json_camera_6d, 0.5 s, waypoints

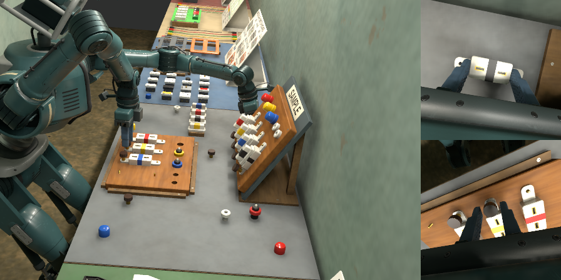R -263 0 1546, -8 88 46, 17 -44 88, 32. L 173 -43 1781, 29 86 42, -8 45 -89, 68. Base. Camera 1595, 8 -88 -46
{"right": {"position": [-0.263, 0.000, 1.546], "rotation": [-0.983, -0.146, 0.112, 0.166, -0.445, 0.880], "gripper": 0.032}, "left": {"position": [0.173, -0.043, 1.781], "rotation": [0.955, -0.222, -0.199, -0.080, 0.453, -0.888], "gripper": 0.068}, "base": [0.000, 0.000, 0.000]}

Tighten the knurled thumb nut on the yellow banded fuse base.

{"right": {"position": [-0.263, 0.000, 1.546], "rotation": [-0.527, 0.358, -0.771, -0.846, -0.305, 0.437], "gripper": 0.032}, "left": {"position": [0.173, -0.043, 1.781], "rotation": [0.955, -0.221, -0.198, -0.079, 0.453, -0.888], "gripper": 0.058}, "base": [0.000, 0.000, 0.000]}
